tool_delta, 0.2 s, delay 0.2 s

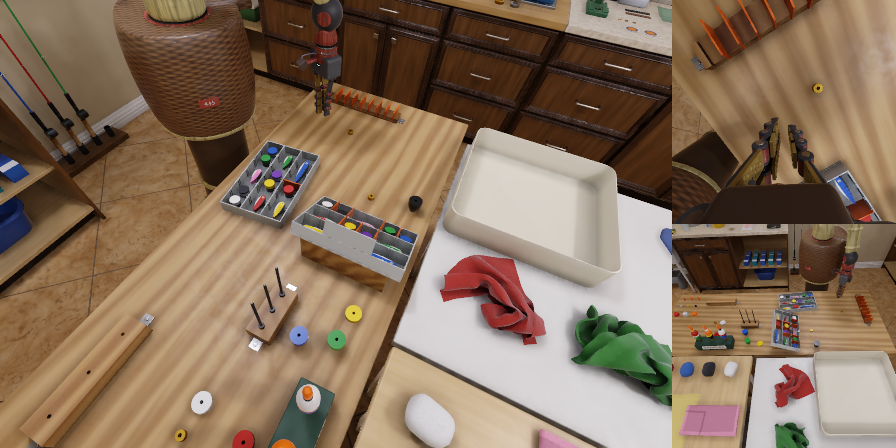R -9 624 925, -1 100 -1, 60 -1 -80, 13. Base. Camera 707, 4 81 59, 100 -5 0

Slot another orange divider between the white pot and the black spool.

R592434499500501459500 B500500500
